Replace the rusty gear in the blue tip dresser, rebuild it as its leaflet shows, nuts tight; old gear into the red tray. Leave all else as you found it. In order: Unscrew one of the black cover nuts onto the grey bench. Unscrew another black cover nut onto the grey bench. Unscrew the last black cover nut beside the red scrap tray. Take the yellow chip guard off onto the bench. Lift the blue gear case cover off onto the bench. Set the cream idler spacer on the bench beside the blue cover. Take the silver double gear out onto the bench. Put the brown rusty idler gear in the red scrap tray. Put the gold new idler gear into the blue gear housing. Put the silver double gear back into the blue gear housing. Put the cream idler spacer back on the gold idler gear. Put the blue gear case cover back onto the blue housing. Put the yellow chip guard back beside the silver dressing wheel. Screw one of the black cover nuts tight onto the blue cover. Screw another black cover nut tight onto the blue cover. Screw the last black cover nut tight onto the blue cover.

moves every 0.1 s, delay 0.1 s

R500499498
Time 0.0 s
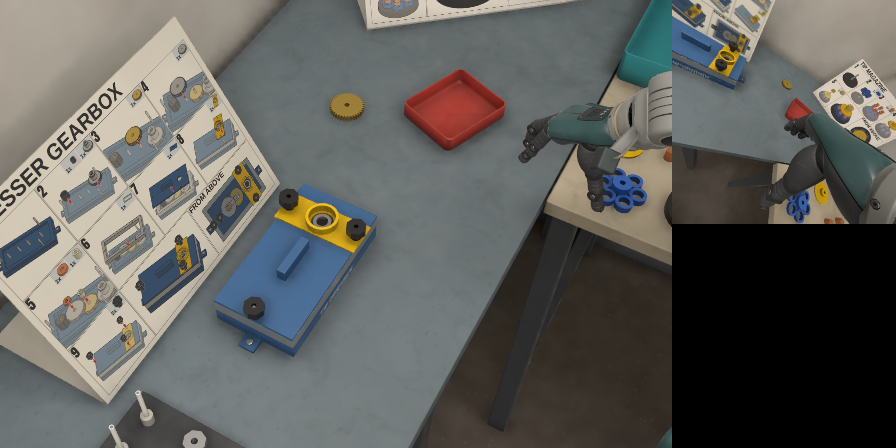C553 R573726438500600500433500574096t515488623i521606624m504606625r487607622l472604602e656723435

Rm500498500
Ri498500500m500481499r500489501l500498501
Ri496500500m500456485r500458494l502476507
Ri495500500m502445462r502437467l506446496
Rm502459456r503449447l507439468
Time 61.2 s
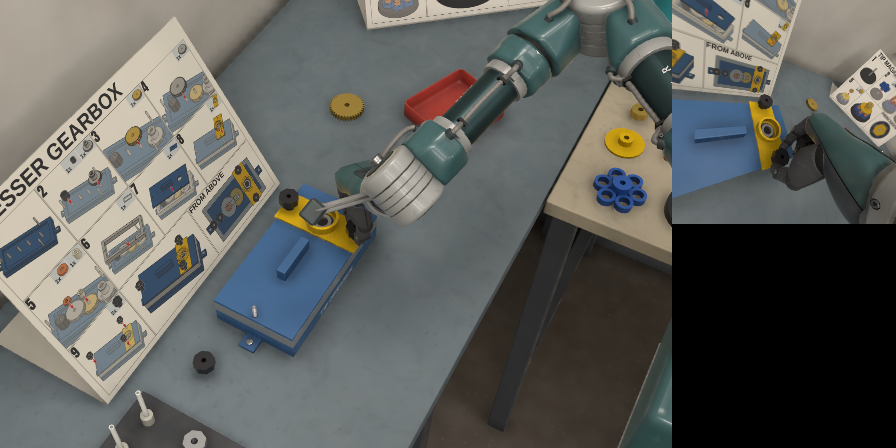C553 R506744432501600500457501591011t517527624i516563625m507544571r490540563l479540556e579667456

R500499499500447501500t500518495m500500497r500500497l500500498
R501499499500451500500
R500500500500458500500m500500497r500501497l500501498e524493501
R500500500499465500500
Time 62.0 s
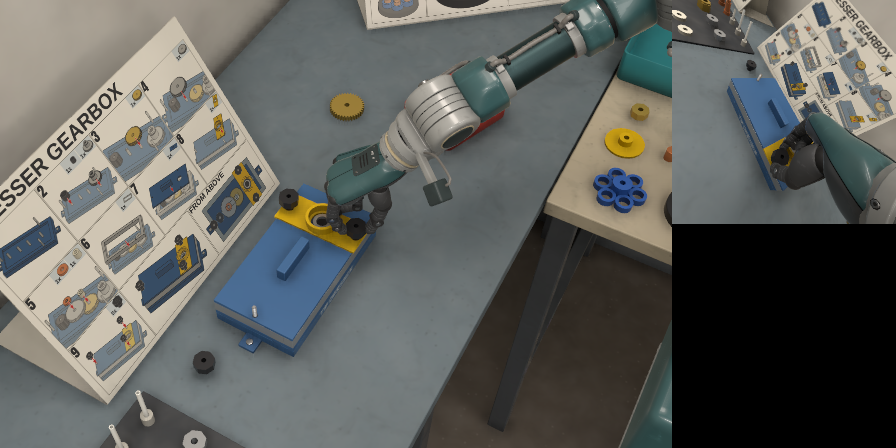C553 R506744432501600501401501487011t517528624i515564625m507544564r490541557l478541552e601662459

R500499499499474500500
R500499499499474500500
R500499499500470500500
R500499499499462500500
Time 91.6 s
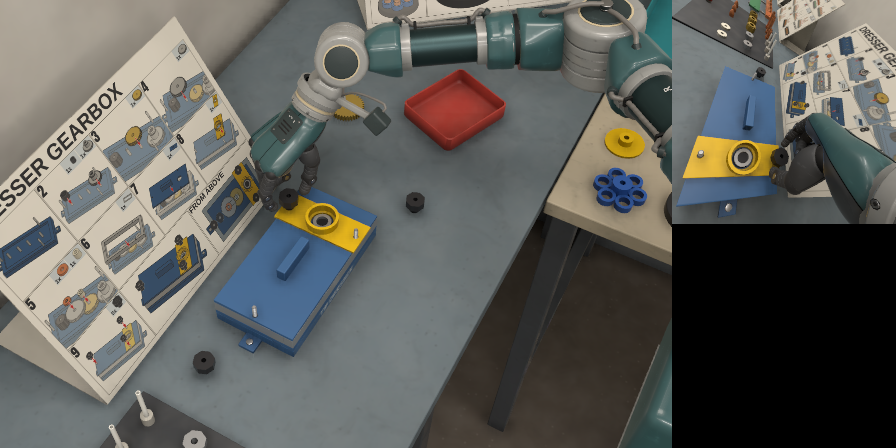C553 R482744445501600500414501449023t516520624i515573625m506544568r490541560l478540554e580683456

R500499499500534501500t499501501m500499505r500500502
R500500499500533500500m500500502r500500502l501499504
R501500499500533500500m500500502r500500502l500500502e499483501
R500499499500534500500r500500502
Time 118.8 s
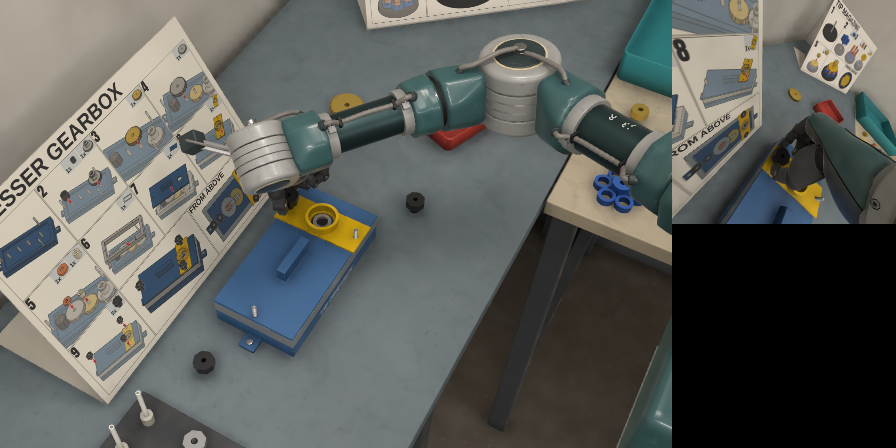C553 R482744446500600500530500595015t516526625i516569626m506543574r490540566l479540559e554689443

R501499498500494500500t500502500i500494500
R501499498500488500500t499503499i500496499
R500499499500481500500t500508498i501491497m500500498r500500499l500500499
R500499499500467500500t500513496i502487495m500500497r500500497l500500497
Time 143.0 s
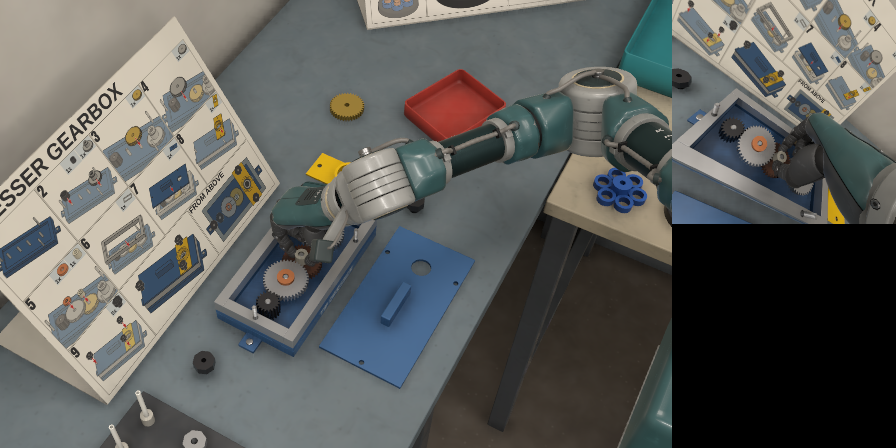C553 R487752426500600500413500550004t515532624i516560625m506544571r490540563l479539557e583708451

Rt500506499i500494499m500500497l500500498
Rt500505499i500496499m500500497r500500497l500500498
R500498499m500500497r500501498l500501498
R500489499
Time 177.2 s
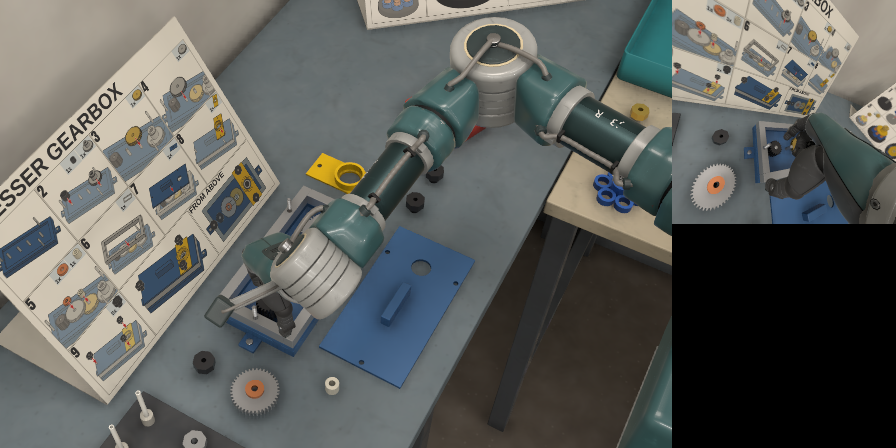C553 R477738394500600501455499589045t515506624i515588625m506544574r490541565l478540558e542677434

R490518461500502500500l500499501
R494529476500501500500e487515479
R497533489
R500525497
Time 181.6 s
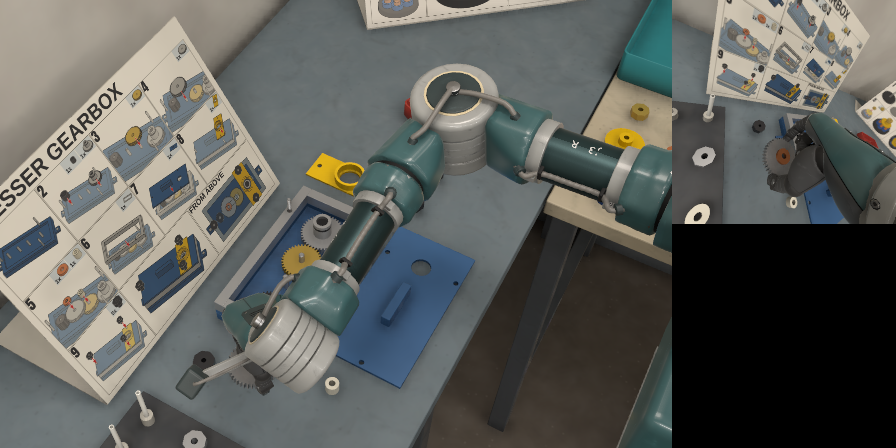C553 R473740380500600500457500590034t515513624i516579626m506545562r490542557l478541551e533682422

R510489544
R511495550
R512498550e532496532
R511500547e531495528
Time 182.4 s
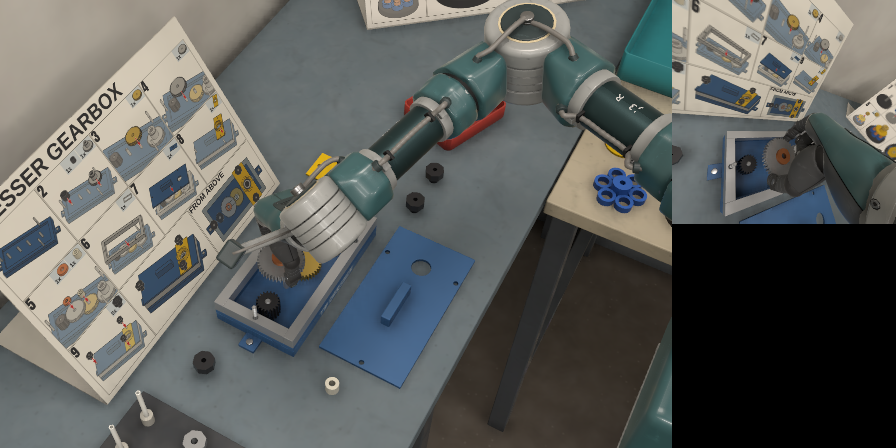C553 R481739416500600500457500590034t515513624i516579626m506545562r490543556l478542551e555677445

R501519500e501511500
R500508498e498505498
Re500501500
hold
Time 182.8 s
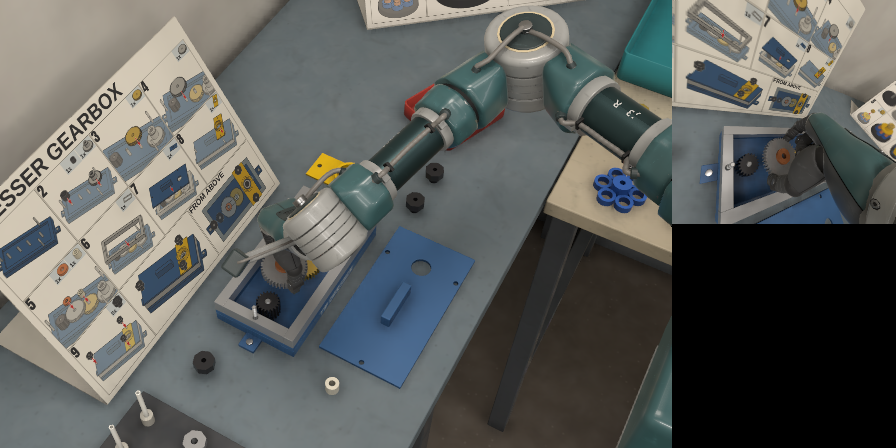C553 R481746417500600500457500590034t515513624i516579626m506545562r490543556l478542551e556680445

R501499499
hold
hold
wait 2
R500500499500501500500
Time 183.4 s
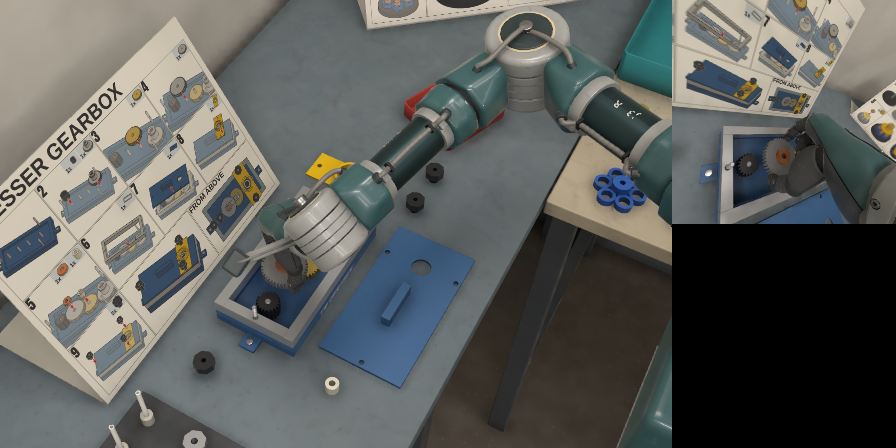C553 R481746417500600500457500590034t515513624i516579626m506545562r490543556l478542551e556681445

R500501499501502500500
R501501499501502499500
R501501499501502499500
R500501499500502500500
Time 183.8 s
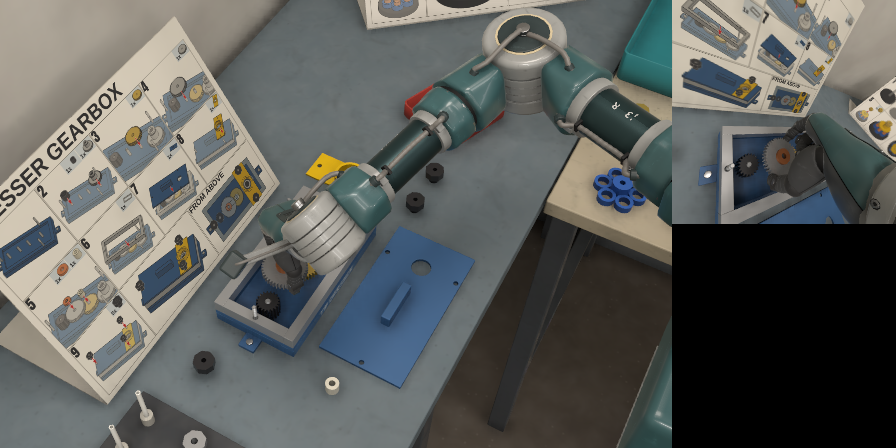C553 R482747417501600501459500591034t515513624i516579626m506545562r490543556l478542551e555681445

R500502498500502500500
R500503498
R501504499
R501504499
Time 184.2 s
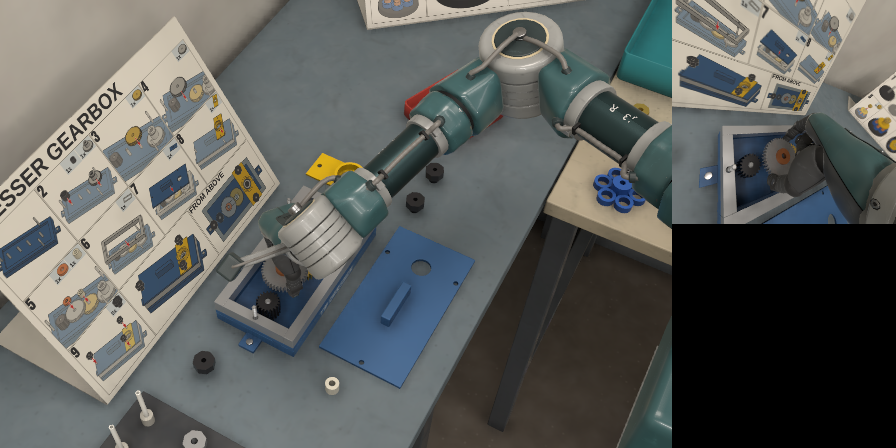C553 R481749417501600501461500592034t515513624i516579626m506545562r490543556l478542551e554682444

R501504499
R500504498
R500505499
R500505499t502521497
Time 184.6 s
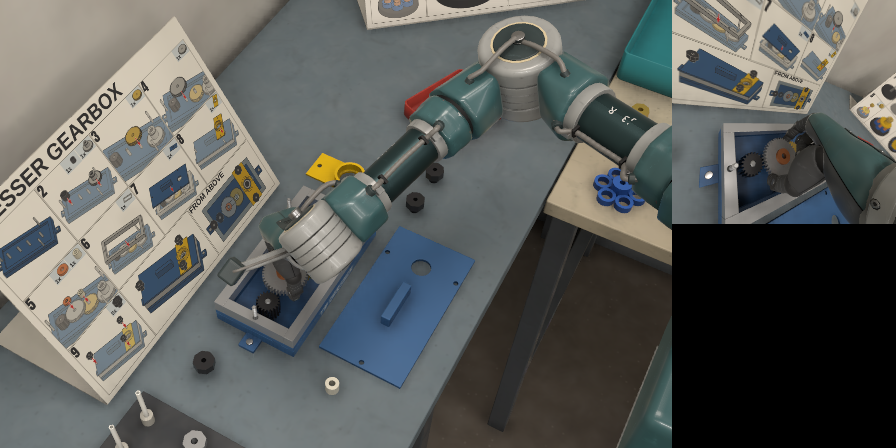C553 R482751417501600501461500592034t515513624i516579626m506545562r490543556l478542551e554683444

R501504499
R501504499
R501504499
R500504499
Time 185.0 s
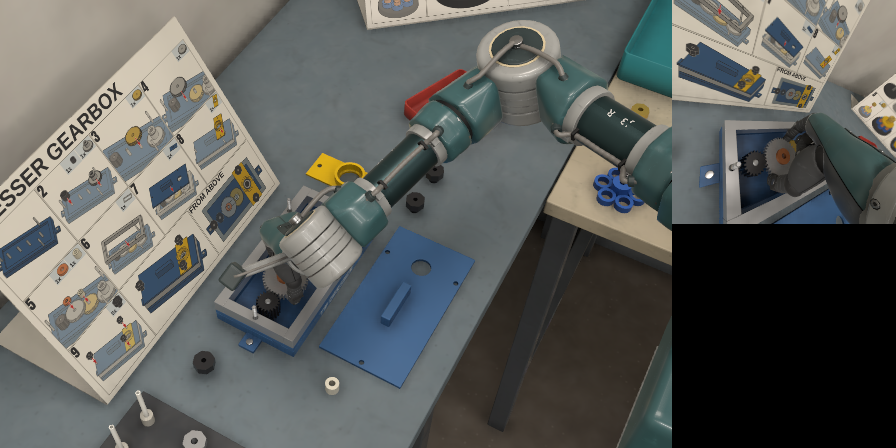C553 R482753417501600501461500592034t515513624i516580626m506545562r490543556l478542551e554685444

R500503498
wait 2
Rt501510499i500490499
R501500499t500499500i500500501
Ri500501500
R501498499t500499500i500501500
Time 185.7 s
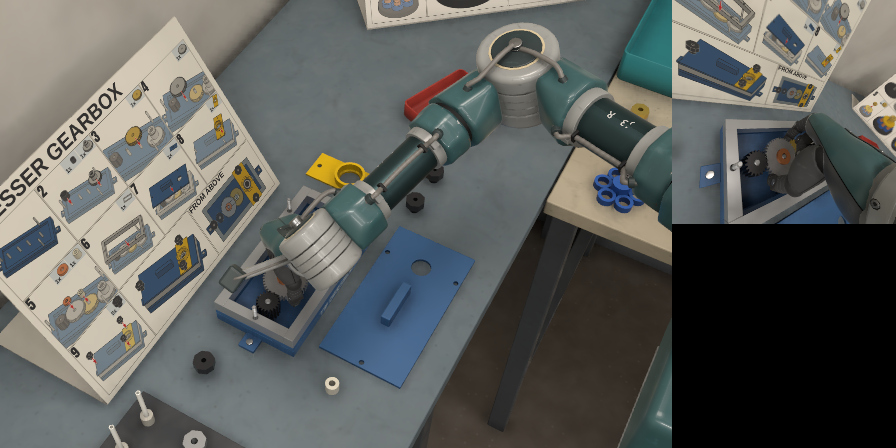C553 R482754417501600501461500592035t515512624i515580626m506545562r490543556l478542551e554685444

R501488498t500498500i500502499e500492501
R500476498t500497500i500502500e500484502
R500470499t500495500i500506500m500499504r500498503l501498502
R502470497500499500500i500505500m500499506r500499503l501497503
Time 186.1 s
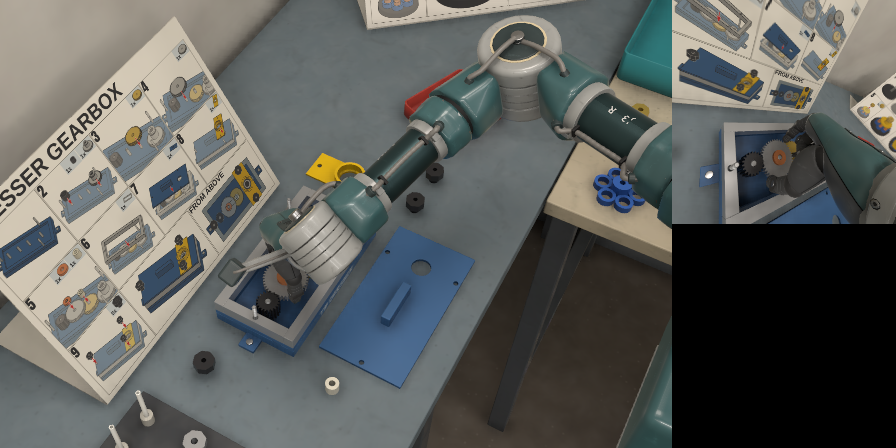C553 R482749417501600501461500592039t515509624i515583625m506545562r490543556l478542551e554682444

R505474489500495500500m500501507r500498506l500498505
R509481479500490500500m500500506l500499504
R512490470500486500500m500500505
R514496464500483500500m500499504r500500502l501500502
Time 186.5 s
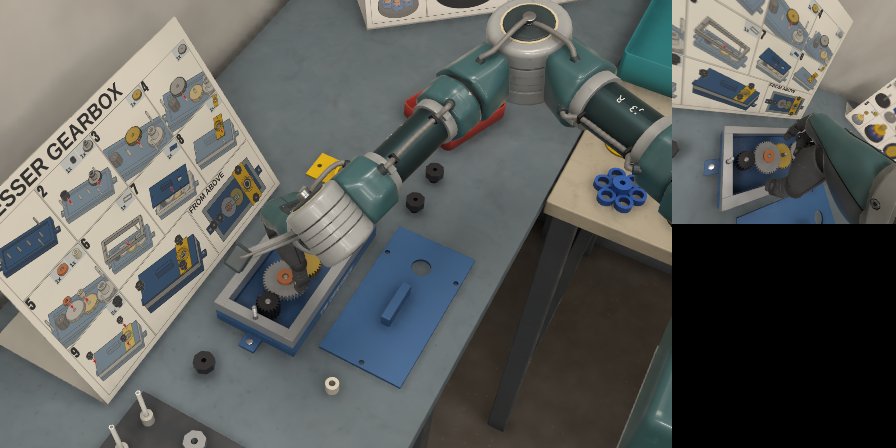C553 R483739413501600501455500589045t515506624i515588626m506544570r490541562l478539556e556677445

R517499458500480500500r500500502e498496499
R519500454500478500500r500500502l501500502
R519500454500478500500r500500502l500500502
R518503457499479500500
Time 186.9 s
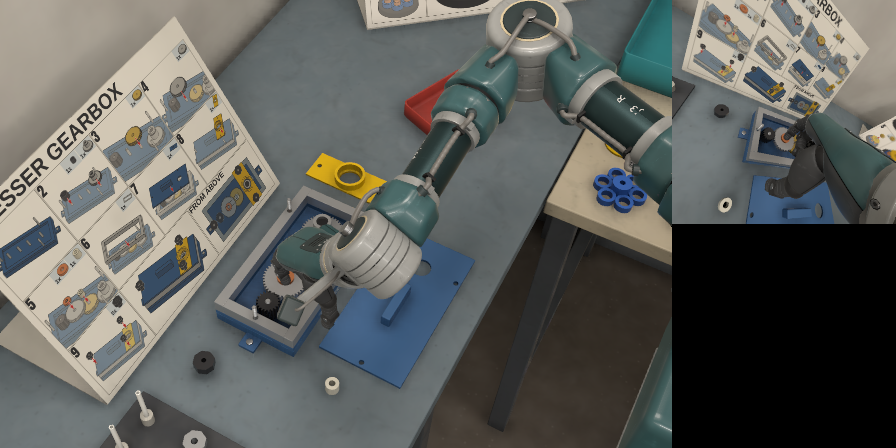C553 R490738396500600501431499573045t515505624i515588625m506543574r490541564l479539558e555676445

R515513464499482500500r500499501
R511523472499486500500r500499501
R506530484500492500500e496517495
R502532493e498516497
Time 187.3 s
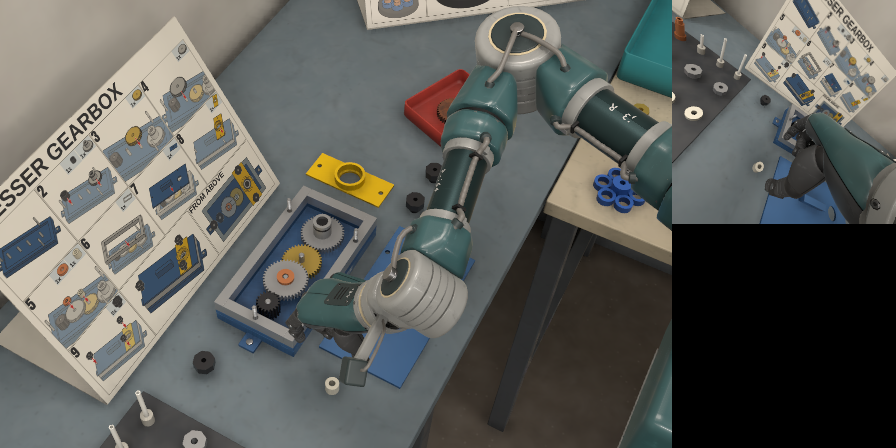C553 R497743381500600500414500552045t515505624i515588625m506543574r490540566l479539559e552680443

R501523498e500513498
R501512499e501507500
R500504499
R500501499
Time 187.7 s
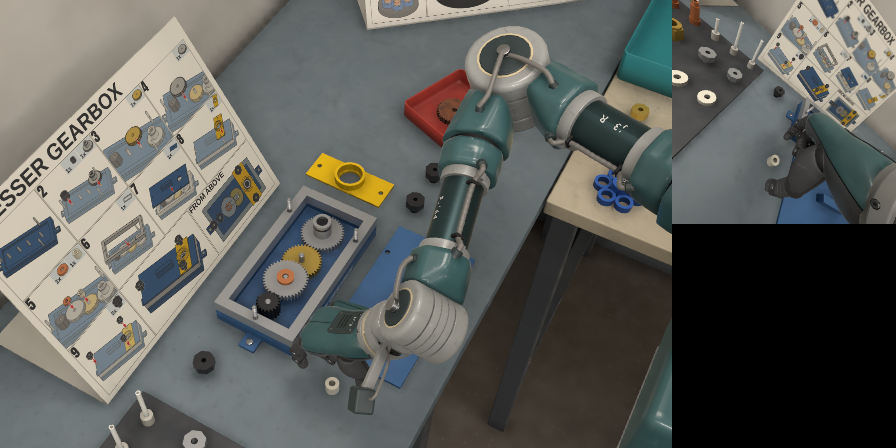C553 R497753380500600500413500550045t515505624i515588625m506543574r490540566l479539559e551685441

hold
hold
hold
R501505500t500502500i500498500
R502511501t500508500i500492500
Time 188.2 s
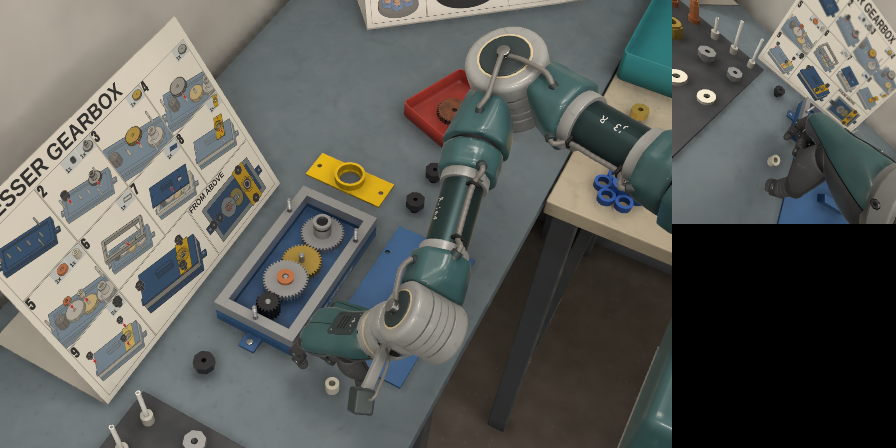C553 R497753380500600500413500550045t515505624i515588625m506543574r490540566l479539559e551685441

R501513500t500511500i500488500
R500511499t500511500i500488500
R500507498t500510500i500488500
Rt500509500i500494500
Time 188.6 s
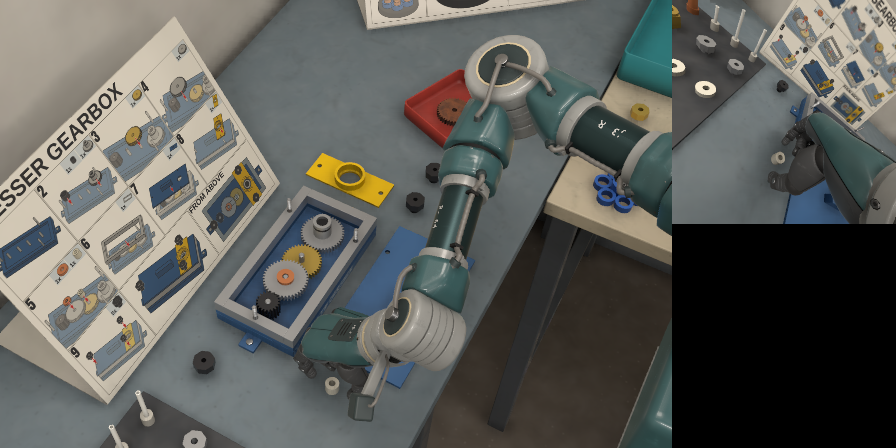C553 R498758380500600500413500550027t515517624i515575626m506543574r490540566l479539559e552688441

R501500499t500504500
Rt500503499i500493499r500500499
Rt500501500i500498500r500501500
Rt500503499i500497499
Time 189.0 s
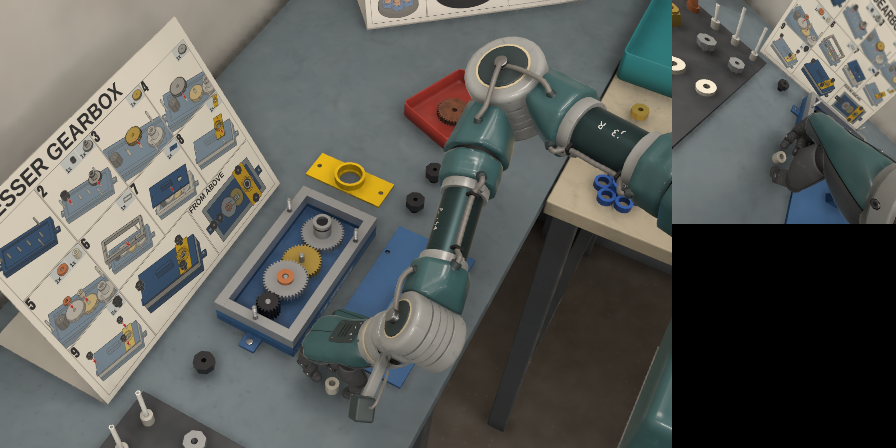C553 R498759380500600500413500550017t515523624i515568625m506543574r490540566l479539559e552689441

Rt501510498i501492498m500500498r500500498l500501498
Rt500501500i500499500m500500501r500499500l501500500
Rt500504499i500495499m500500499r500500499l500500499
Rt499496501i499506501m500500501r500500501l500500501
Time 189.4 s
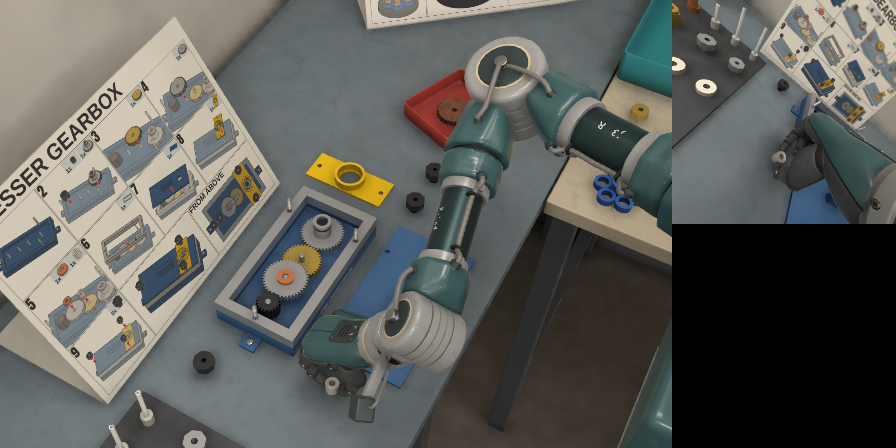C553 R498759380500600500413500550010t516528623i516564625m506543573r490540565l479539559e552689441

Rt499499501i499500501m500500501l500500501
Rt500501501i500499501r500500501
Rt500504500
Rt500505500i500494500
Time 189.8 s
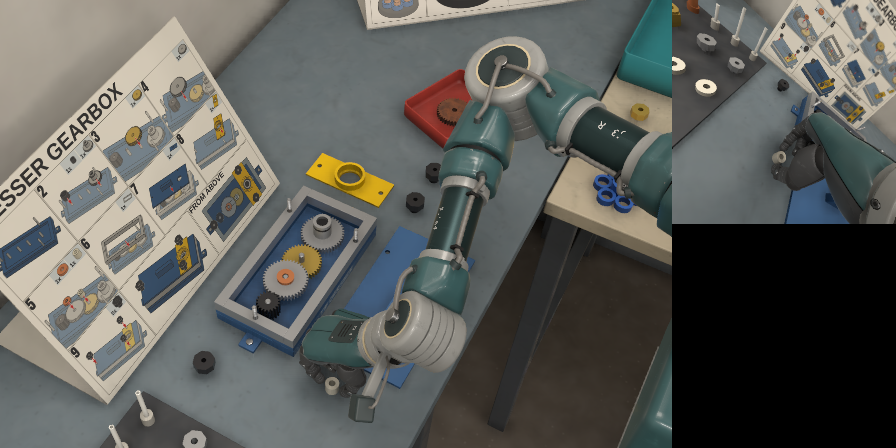C553 R498759380500600500413500550011t515528624i515564626m506543574r490540566l479539560e552689441

Rt500504500i500495500
Rt500503500i501495500
Rt500502500i500497499
Rt500506498i501492497m500500498r500500498l500500498
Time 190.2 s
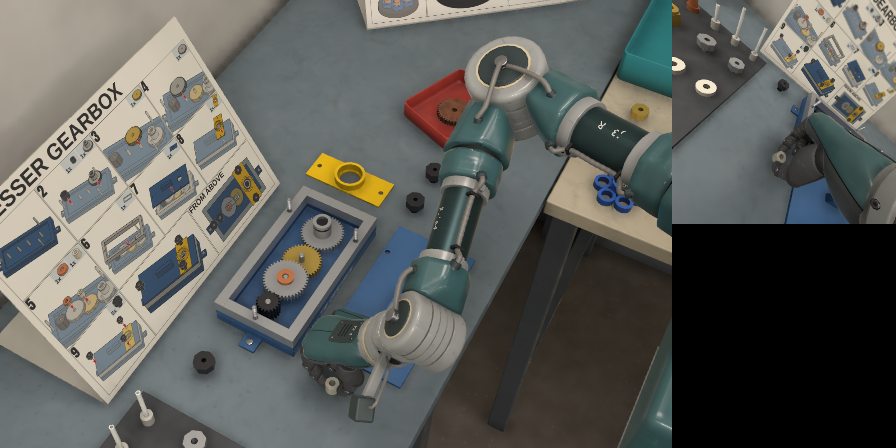C553 R498759380500600500413500550006t515531624i516561626m506543574r490540566l479539560e552689441

Rt501512496i502488495m500500497r500500497l501500497
Rt501513496m500500497
Rt501513496i502489496m500500497r500500497l501501497
Rm500500497r500500497
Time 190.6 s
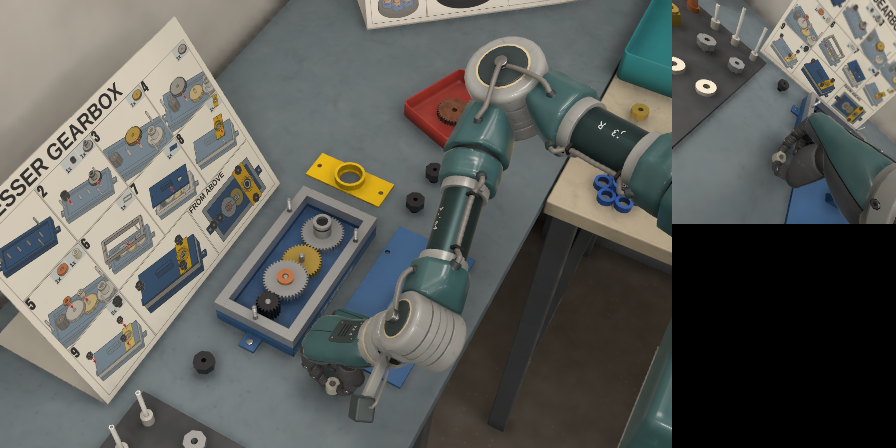C553 R498759380500600500413500550004t515532624i516559625m506544572r490540563l479539557e552689441

Rt501508498i501493498m500500497l500500498
Rt500505499i500496499m500500497r500500497l500500498
Rm500500497r500501498
Rm500500497l500501499
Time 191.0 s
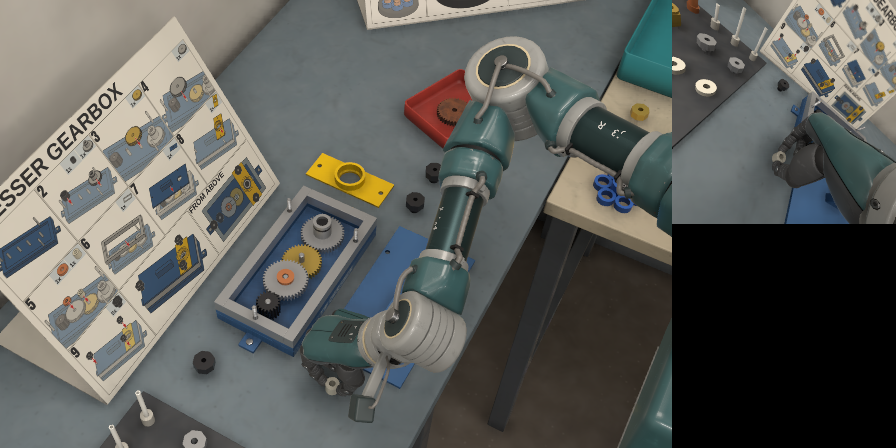C553 R498759380500600500413500550005t515531624i516560625m506544568r490540560l479540554e552689441

Ri501495499
hold
hold
hold
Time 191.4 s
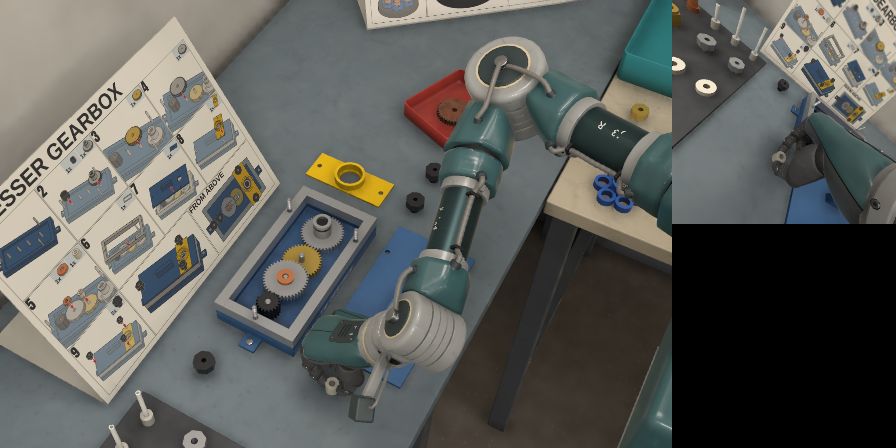C553 R498759380500600500413500550005t515532624i516560626m507544566r490541559l479541553e552689441

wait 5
R500495499
R500488499
R501476499e500483503
R501465499e501478504
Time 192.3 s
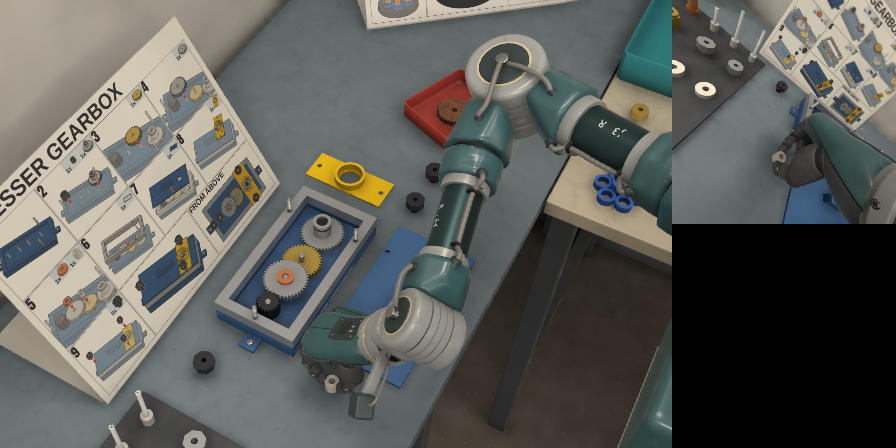C553 R498757380500600500413500550005t515532624i516560626m507544566r490541559l479541553e552687442

R499460503e505475507
R498462510e510476509
R495473522e518481513
R492486533
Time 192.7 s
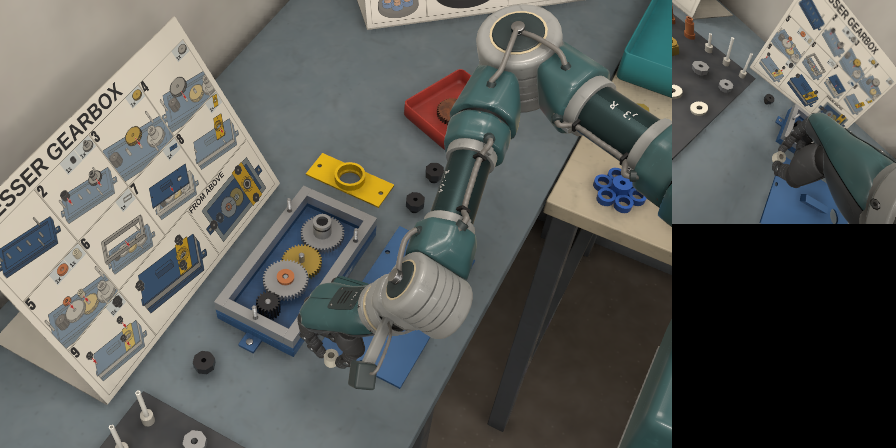C553 R497741383500600500413500550005t515532624i516560626m507544566r490541559l479541553e554677444

R490494542
R489498546
R489499548
R489500547t501505499r499501500e529497512
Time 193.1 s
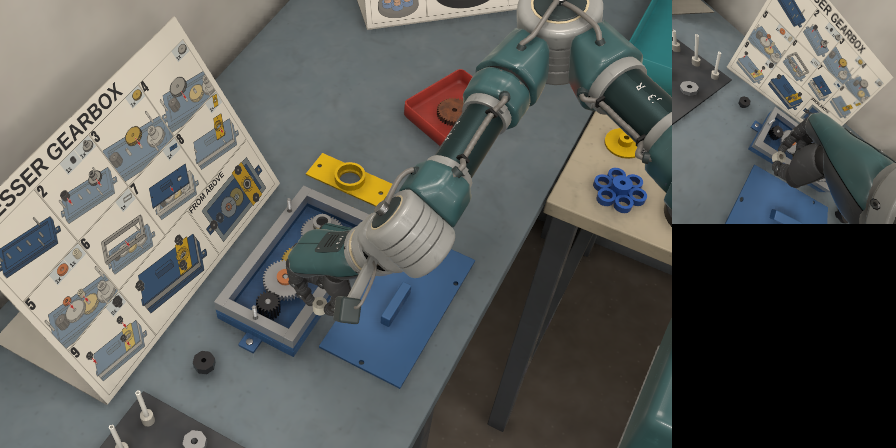C553 R493737400500600500413500550005t515532624i516560626m507544566r490541559l479541553e566674451

R490500543t501506498i501494498e523495509
R491501538t501505499r500501499
R492506532
R494513525i500495499
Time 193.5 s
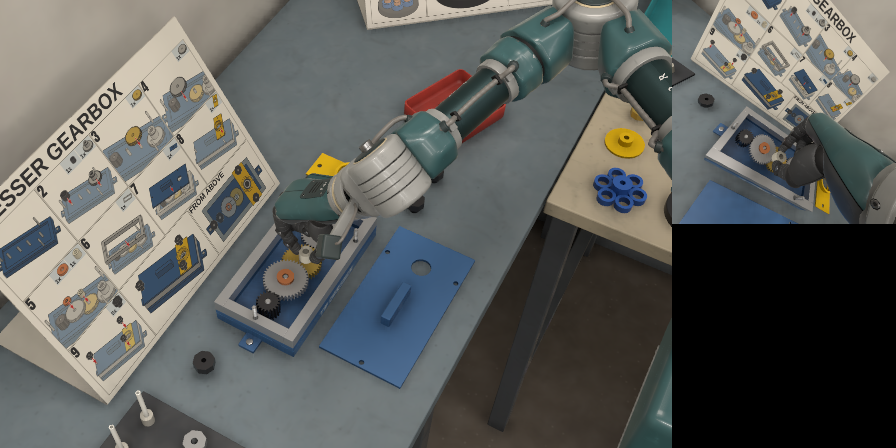C553 R489738419500600500413500550005t516532624i516560625m507544566r490542559l479541553e576673455

R497520513
R499523503
R500515499
R500505498
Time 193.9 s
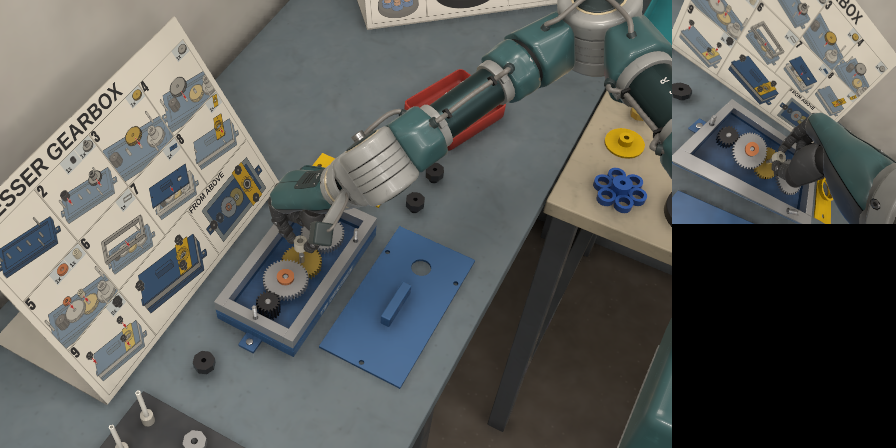C553 R487746426500600500413500550005t516532624i515560626m507544565r490542558l479541553e578677456

hold
hold
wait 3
R501500499
R501502499
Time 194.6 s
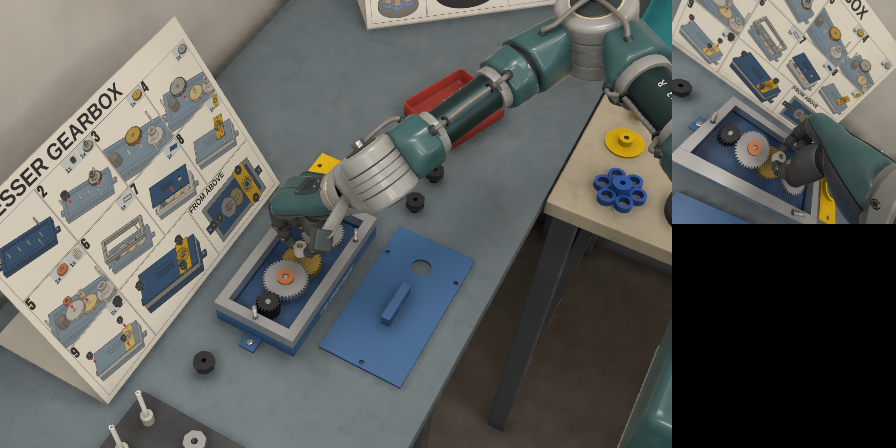C553 R487747426500600500413500550005t516532624i515560626m507544565r490542558l479541553e578678456

R502505500
R501506500
R501505499t499505498i501494498m500501501
R500505498
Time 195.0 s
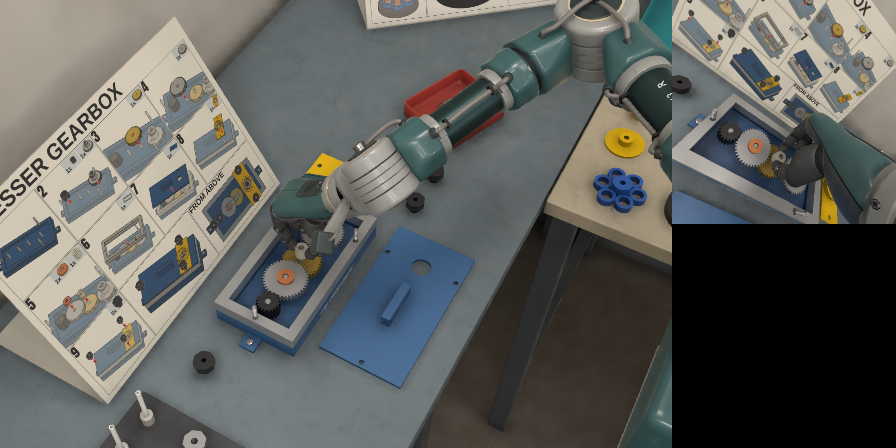C553 R487749426500600500413500550005t516532624i515560626m507544565r490542558l479541553e578679456

R500505498
R500505499
R501505499
R501505499
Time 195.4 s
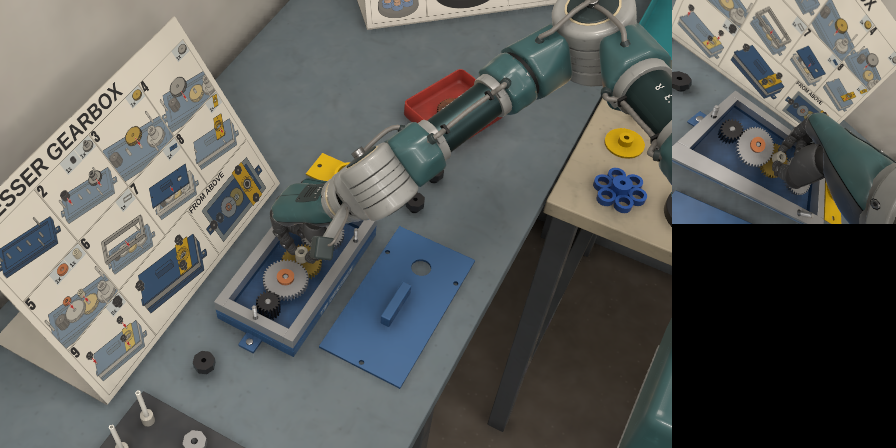C553 R487751426500600500413500550005t515531624i516559625m507544566r490542558l479541553e578680456

R500504499e499498500
Re499497500
hold
Rt500507498i501494498m500500499
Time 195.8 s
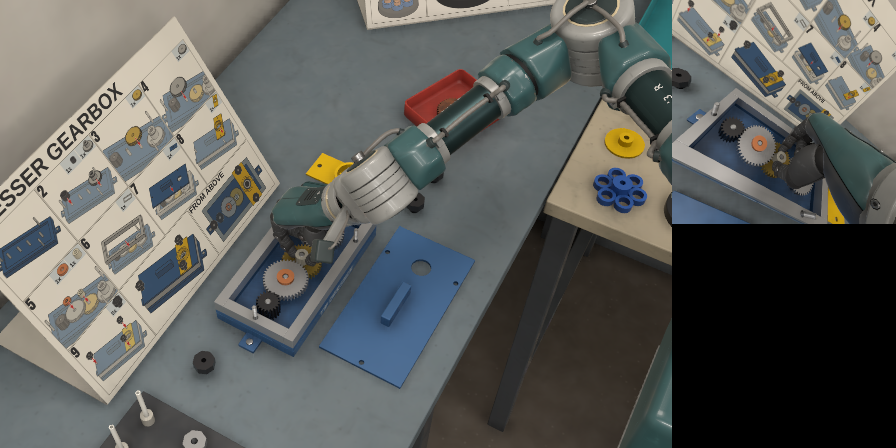C553 R487753426500600500413500550005t515531624i516559625m507545566r490542558l479541553e577680456

Rt500508498i501493498l500501499
Rt500504499i500496499
Rt500499500i500501500m500500501l500500501
Ri500501500m500500501l500499501
Rt500498500i500502500
R501494498t500498500i500502500
R501483498t500497500i499503500
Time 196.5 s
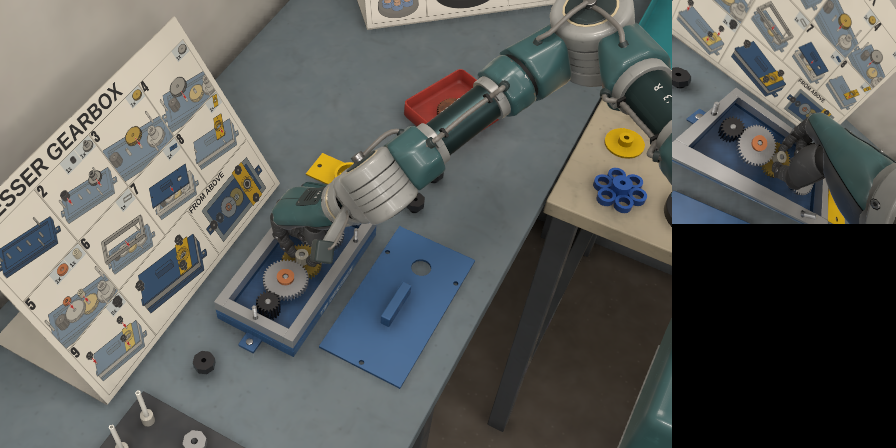C553 R487753426500600500413500550008t515530624i516561625m507545566r490542558l478541554e577680456

R500475498t500492500i499510500m500500502r500499502l500500502
R501473498t500486500i499515500m500501503r500499505l501499504
R505474497500494500500t500482501i500519500m499501503r500499504
R513479493500482500500t500481501i500519500m500500502r500500503l501499503
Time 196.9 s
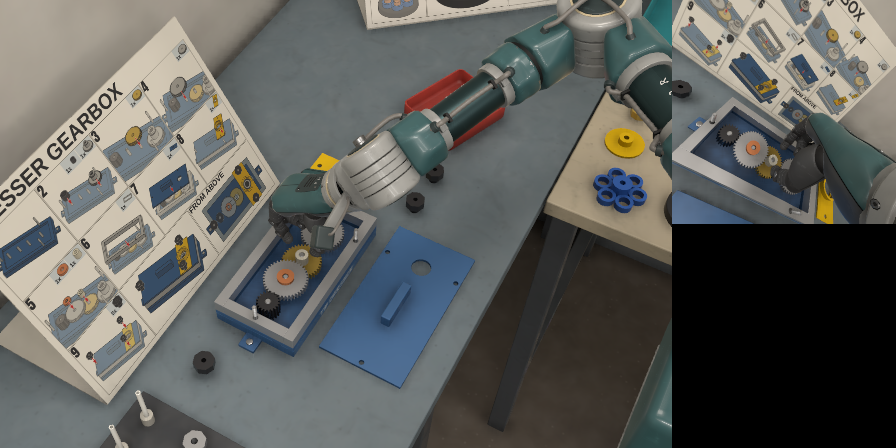C553 R487744426500600500413500550021t515522624i515570625m507545568r490541560l478540555e578676456

R521486488500471500500t500484500i500516500m500499504r500500502l500500502
R527494485500463499500t500492500
R529498484500460499500m500499503r500500502l500500501
R528500484500460500500m500499502
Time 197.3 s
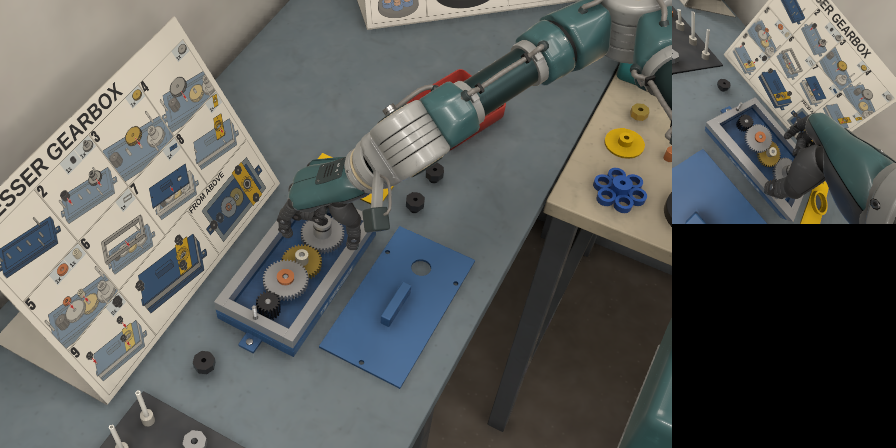C553 R495738422500600500401500514051t515502625i515591626m507544572r490541564l479539559e590673459

R527500484499461500500
R527500485499461500500r500499501
R527500485500461500500
R528503484500461499500
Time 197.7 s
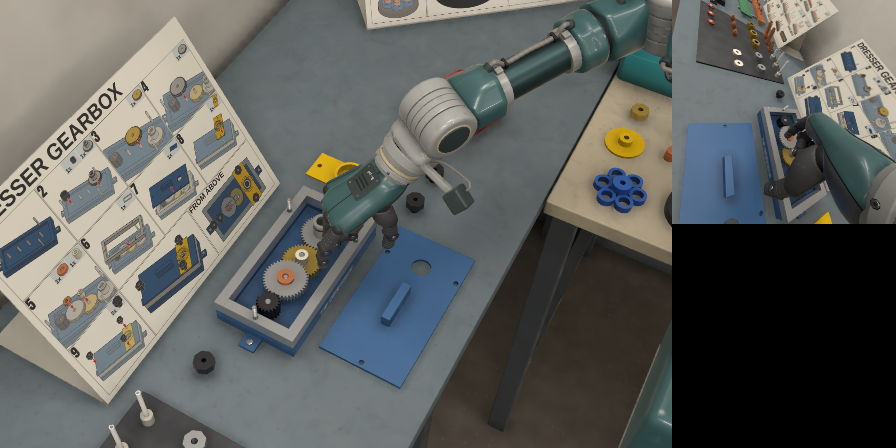C553 R507738416500600500410500457051t515501625i515592625m507543574r490541565l479539559e601673460

R527512484499462499500e500503501
R523521486499467499500
R514529491499480499500
R506530496500492499500
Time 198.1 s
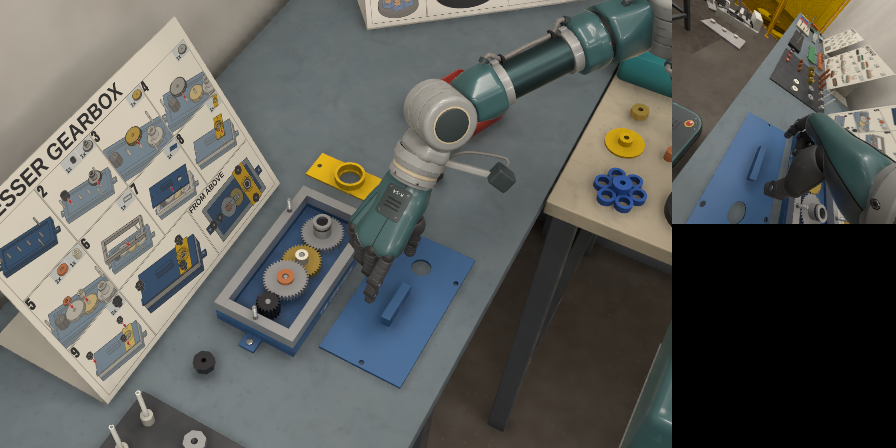C553 R518742410499600500444500417051t515501625i515592625m507543574r490540566l479539559e603674460

R502521498500498500500
R501510498
hold
R500500499
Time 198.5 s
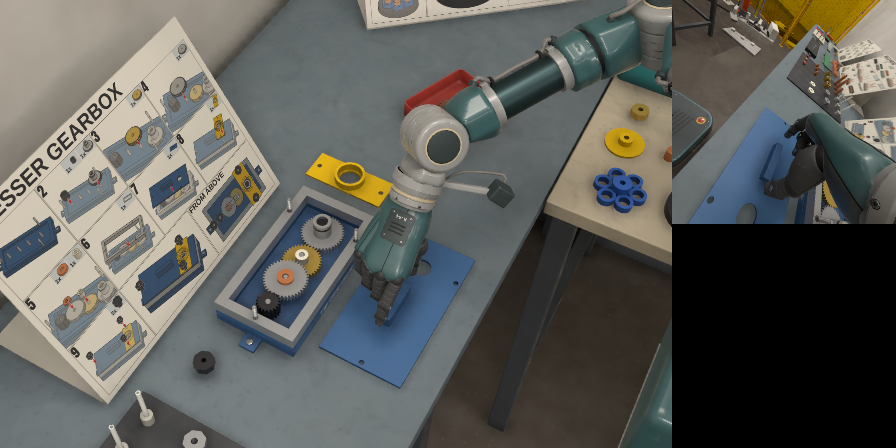C553 R519752410500600500450500413051t515501625i515592625m507543574r490540566l479539559e601678460

hold
hold
R500505499
R500511499500501500500
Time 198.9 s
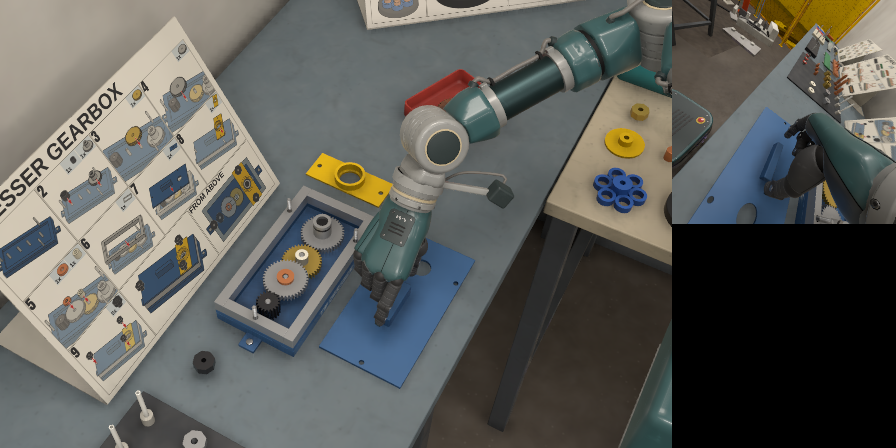C553 R519752410500600500450500413051t515501625i515592625m507543574r490540566l479539559e601679460

R501513499
R500511499
R500506499
hold
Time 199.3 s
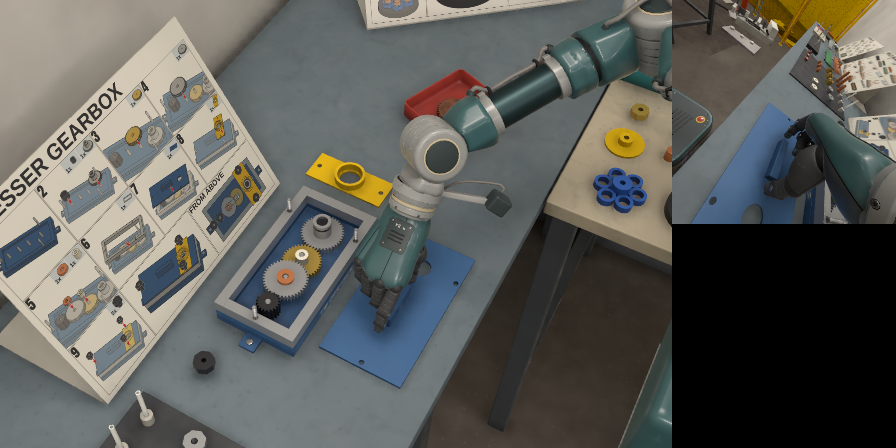C553 R519757410500600499449499414051t515501625i515592625m507543574r490540566l479539559e600681460

R501500499
hold
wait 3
Rt500503500i500496500
hold
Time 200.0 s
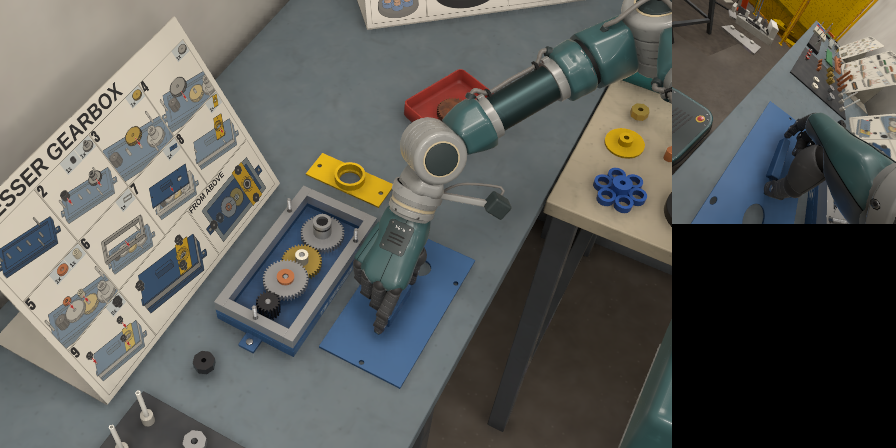C553 R519757410500600500449500414051t515502625i515592625m507543574r490540566l479539559e600681460

Rt500503500i500496500
Rt500503500i500496500
Rt500503500i500496500
Rt500503500i500496500
Rt500503500i500495500
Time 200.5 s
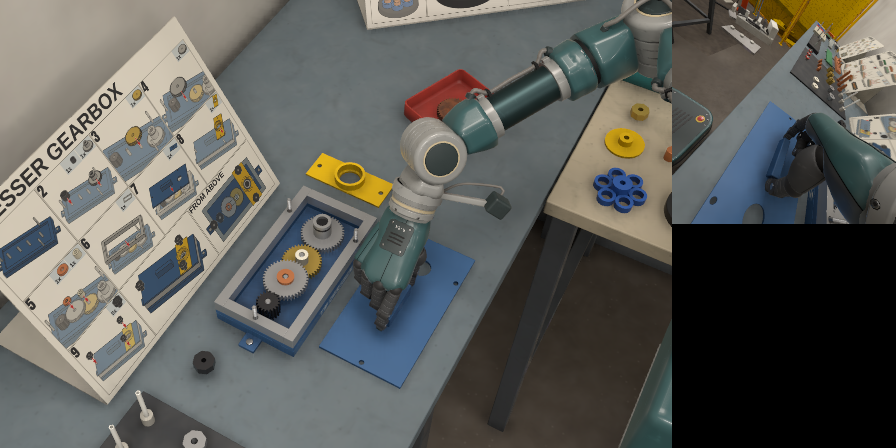C553 R519757410500600500449500414043t515506625i515585625m507543574r490540566l479539559e600681460

Ri501500500
Rt500503500i500495500
Rt500513499i501486499m500500497r500500498l500500498
Rt501521498i502478497r500500497
Rt501522498i502477497m500500497l501500497
Rt501524497i502475496m500500497r500500497
Rm500500497r500500497l501501498
Rm500500497l500501498
